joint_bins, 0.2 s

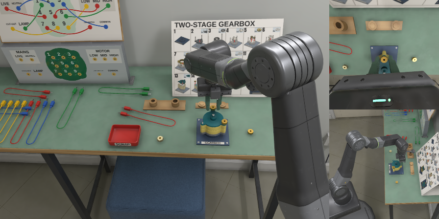R joints -9 38 76 0 66 -153, 599 23 92, 0 0 -100, -30 -95 0, 26. Torso joints 405. Base. Camera -88 352 861, 68 -15 -71, -29 -95 -8

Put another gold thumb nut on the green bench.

128 128 128 128 128 195 78 128 128 128 128
